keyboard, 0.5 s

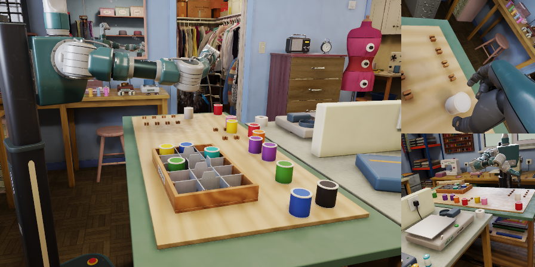R -53 248 1416, -1 100 -1, -77 0 64, 39, tips 15 9 125, 15 84 126, 6 43 74, -10 40 66, -21 39 60. Base. Camera 369, 0 29 96, 100 -1 0

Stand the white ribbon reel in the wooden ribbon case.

> d1 f15 w21 x1
